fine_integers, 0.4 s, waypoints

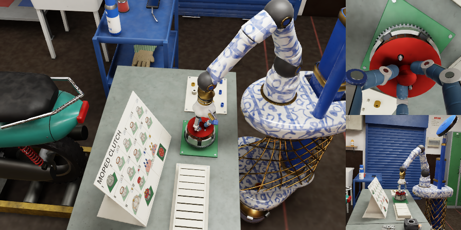R 433 112 106, 2 -2 -100, 96 -26 3, 23, tips 0 -16 144, 19 9 147, -20 9 147. Base. Camera 676 972 1212, -9 -64 -76, -99 15 -1
43298,11236,10604,24761,18876,120,2335,0,-1592,14446,1942,890,14651,-1968,925,14657,0,0,0

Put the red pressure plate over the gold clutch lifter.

43313,11224,9647,24755,18880,129,848,0,-1005,14161,94,324,13824,-135,288,13786,3,-11,0
